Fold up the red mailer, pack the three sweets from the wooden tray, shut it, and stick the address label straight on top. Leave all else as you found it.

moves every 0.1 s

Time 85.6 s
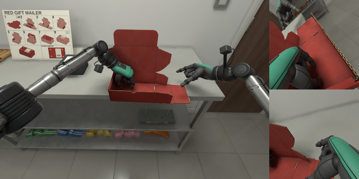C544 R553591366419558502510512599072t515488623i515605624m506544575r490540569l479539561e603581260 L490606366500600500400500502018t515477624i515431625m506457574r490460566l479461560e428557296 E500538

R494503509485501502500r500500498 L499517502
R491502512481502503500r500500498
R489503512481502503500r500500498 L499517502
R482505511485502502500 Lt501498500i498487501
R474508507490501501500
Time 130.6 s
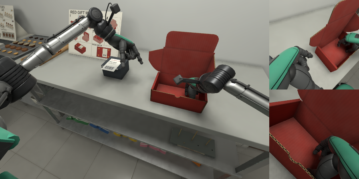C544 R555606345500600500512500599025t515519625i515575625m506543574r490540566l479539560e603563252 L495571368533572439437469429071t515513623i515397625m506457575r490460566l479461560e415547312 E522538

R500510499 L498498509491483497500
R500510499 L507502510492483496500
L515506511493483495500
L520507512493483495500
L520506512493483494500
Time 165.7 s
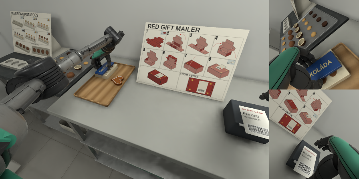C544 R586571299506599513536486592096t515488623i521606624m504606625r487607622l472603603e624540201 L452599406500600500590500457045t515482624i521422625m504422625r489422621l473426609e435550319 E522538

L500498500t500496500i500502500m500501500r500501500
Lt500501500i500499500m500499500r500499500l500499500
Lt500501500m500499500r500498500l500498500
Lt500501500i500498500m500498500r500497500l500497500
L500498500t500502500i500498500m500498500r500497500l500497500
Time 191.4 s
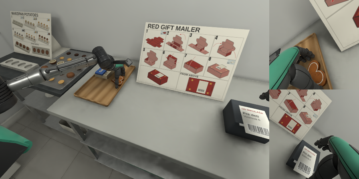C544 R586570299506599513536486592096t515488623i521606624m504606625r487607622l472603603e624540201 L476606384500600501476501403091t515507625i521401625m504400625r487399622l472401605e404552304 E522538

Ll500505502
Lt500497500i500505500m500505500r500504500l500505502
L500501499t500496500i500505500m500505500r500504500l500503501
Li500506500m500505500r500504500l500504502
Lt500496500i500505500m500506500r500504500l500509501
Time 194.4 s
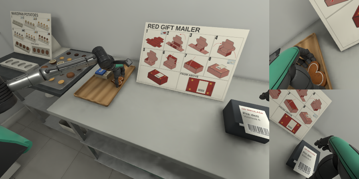C544 R586571299506599513536486592096t515488623i521606624m504606625r487607622l472603603e624540201 L476606384500600501476501403069t515499624i521416625m503415625r487420622l472419609e404552304 E522538

L500483500
L500477500
L500470499
L500467500
L500477500
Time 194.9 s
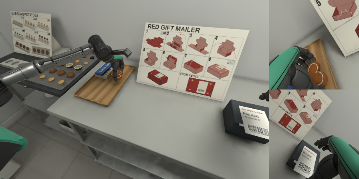C544 R586571299506599513536486592096t515488623i521606624m504606625r487607622l472603603e624541201 L476594384500600501476501403069t515499624i521416625m503415625r487420622l472419609e403548304 E522538

L500492500499500500500
hold
hold
hold
hold
L500499500500499500500
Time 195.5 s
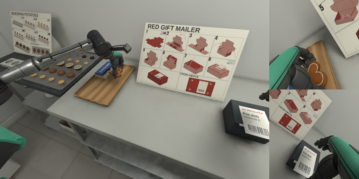C544 R586571299506599513536486592096t515488623i521606624m504606625r487607622l472603603e624541201 L476592384500600500476500403069t515499624i521416625m503415625r487420622l472419609e403547305 E522538

L496499505500492500500
L492498510501485500500
L491498513501482500500
L491498513500481500500
L490499512500481500500
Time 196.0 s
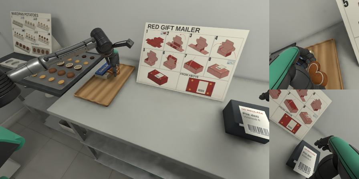C544 R586571299506599513536486592096t515488623i521606624m504606625r487607622l472603603e624541201 L472591389501600500504500400069t515499624i521416625m503415625r487420622l472419609e407548307 E522538

L490498512500481500500
L490498512500481501500
L489498512500481501500
L490499512500481500500
L490498512500481500500e514497509
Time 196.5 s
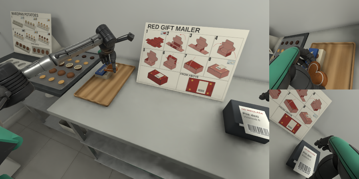C544 R586571299506599513536486592096t515488623i521606624m504606625r487607622l472603603e624541201 L466591395501600500538500407069t515499624i521416625m503415625r487420622l472419609e413549311 E522538

L490498512500481501500
L489498512501481501500
L490498512501481500500
L489498511500481500500
L489498511500481500500
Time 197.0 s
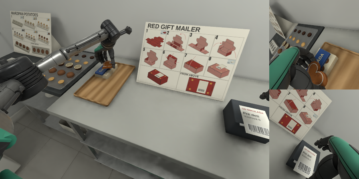C544 R586570299506599513536486592096t515488623i521606624m504606625r487607622l472603603e624540201 L461589401500600500567500426069t515499624i521416625m503415625r487420622l472419609e422548315 E522538

L489499512500481500500
L489499512500481501500
L489498512500481501500
L489498511501482500500
L490500510501483500500
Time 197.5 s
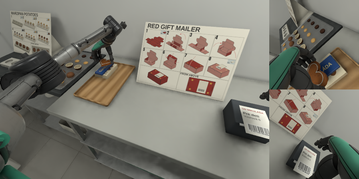C544 R586570299506599513536486592096t515488623i521606624m504606625r487607622l472603603e624540201 L455589408500600500588500452069t515499624i521416625m503415625r487420622l472419609e434546319 E522538

L492506507500487501500t499482501m501506500
L495512505500491501500
L498516503
L500516501
L499513500
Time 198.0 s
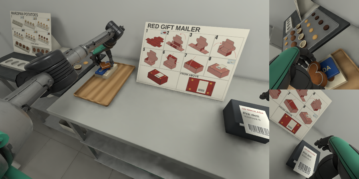C544 R586570299506599513536486592096t515488623i521606624m504606625r487607622l472603603e624540201 L453596409499600500593501462069t513499625i521416625m504414625r487420622l472419609e443546320 E522538

L500509500
Lt501483500m501507499
L500502499
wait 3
L500501500t501490501i500505500m500503500
Lt500499500i500501500m500501500
Lt500501500i500499500m500499500r500499500l500499500
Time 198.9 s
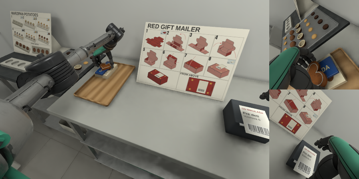C544 R586570299506599513536486592096t515488623i521606624m504606625r487607622l472603603e624540201 L453597410499600500592501462071t514501624i521415625m504414625r487420622l472419609e443547320 E522538

Lt500501500i500498500m500498500r500498500l500498500
Lt500501500i500498500m500498500r500497500l500497500
Lt500502500i500497500m500497500r500496500l500497500
Lt501507500i500489500m500489500r500488500l501493500
L500499499t501510499i500483500m500484500r500482500l500486496
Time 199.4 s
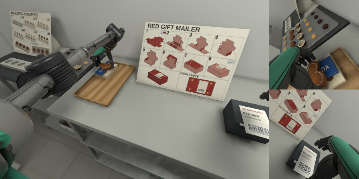C544 R586570299506599513536486592096t515488623i521606624m504606625r487607622l472603603e624540201 L453598409499600500592501462087t514507624i521406626m504405625r487410622l472410609e443547320 E522538

L500497498502499500500i500485499m500485500r500482500l501487495
L500495496504499500500m500492500l499488494
L499494494504500500500t501501500r500493499l499490495
L499494494504501500500l499494497
L499495494504500500500l499496498e483499497
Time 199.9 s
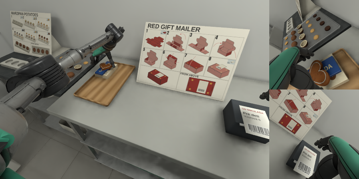C544 R586570299506599513536486592096t515488623i521606624m504606625r487607622l472603603e624540201 L453595407499600507592504462096t515512623i521395624m504394625r487393621l472397603e436549319 E522538

L500495495504500500500
L500496497
hold
hold
hold
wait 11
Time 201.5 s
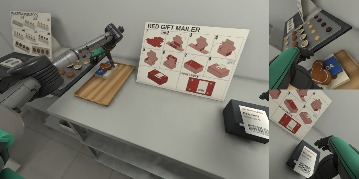C544 R586570299506599513536486592096t515488623i521606624m504606625r487607622l472603603e624540201 L453594406499600509592505462096t515512623i521395624m504394625r487393621l472395602e432549318 E522538

L501507500
L502514501501501499500
L502517501
L500515501500501500500
L500513500
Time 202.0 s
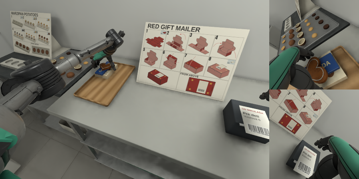C544 R586570299506599513536486592096t515488623i521606624m504606625r487607622l472603603e624540201 L454600407500600510592504461096t515512623i521395624m504394625r487393621l472395602e433551318 E522538

L500511500
hold
L500502500
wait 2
Lt500498501i500502501m500502500r500504500l500502501
Lt500496501i500505501m500505500r500506500l500504502
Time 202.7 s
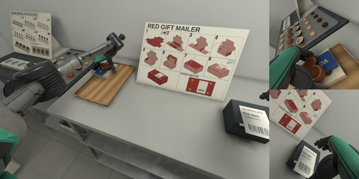C544 R586570299506599513536486592096t515488623i521606624m504606625r487607622l472603603e624540201 L454603407500600510592504461096t515512623i521395625m504394625r487394621l472396603e434552318 E522538

Lt500495501r500506500
Lt500493501i500506500m500505500r500506500
Li500505500m500505500r500506500
Li500505500m500505500r500506500
Lt500503500i499500500m500505500r500506500l500496498
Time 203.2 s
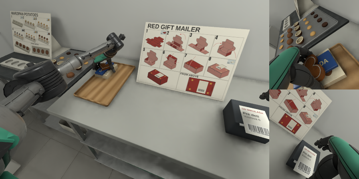C544 R586570299506599513536486592096t515488623i521606624m504606625r487607622l472603603e624540201 L454603407500600510592504461088t515506624i521403625m504403625r487404621l472399604e434552318 E522538

Li500499500m500505500r500501500
Lt500498501i500503500m500501500r500501500
Lt500493502i500506501m500501500r500502501
hold
Lt500494501i500504500m500502500
